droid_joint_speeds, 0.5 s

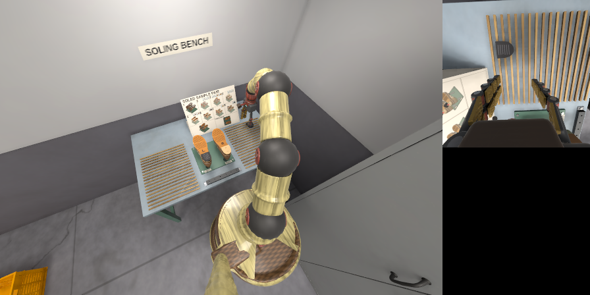R joints 28 37 27 67 1 50 62, 648 -322 130, -1 1 -100, -100 1 1, 72. Torso joints 287. Base. Camera 42 159 957, 48 -22 -85, -41 -91 0

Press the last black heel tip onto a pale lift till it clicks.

[0.11, 0.53, -0.16, -0.47, 0.00, 0.10, -0.11, 0.46, 0.000, 0.000, 0.000, 0.000]
